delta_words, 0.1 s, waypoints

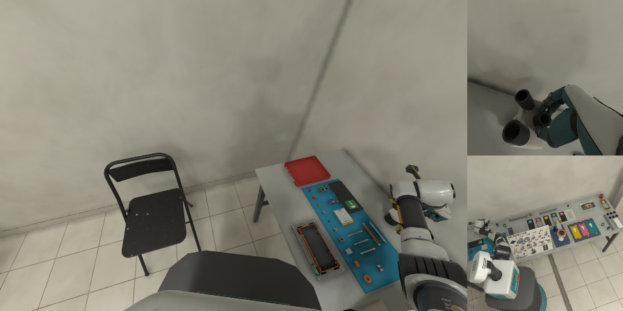R 715 660 269, 0 100 0, 100 0 -2, 20, tips 15 29 124, 24 65 125, 5 65 125, -9 40 61, -21 39 55. Base. Camera 783, 0 76 65, 100 0 0

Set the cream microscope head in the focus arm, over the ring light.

R right 1 up 8 tipaway 0 close 15t504534485i497483495m500485494r500500497l500501498 B500500500
